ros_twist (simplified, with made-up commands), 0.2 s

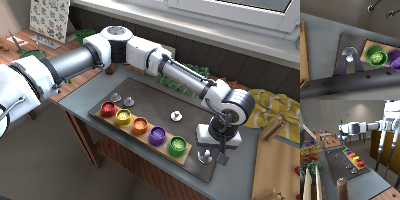R 560 -412 79, 0 1 -100, -42 91 1, 21. Base. Camera 248 -352 568, 62 32 -72, 49 -87 4

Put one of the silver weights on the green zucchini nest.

twist: {linear: {x: -0.004, y: 0.172, z: 0.101}, angular: {x: 0.00, y: 0.00, z: 0.00}}
gripper: {position: 0.016}
cmd_vel: {linear: {x: 0.000, y: 0.000}, angular: {z: 0.00}}
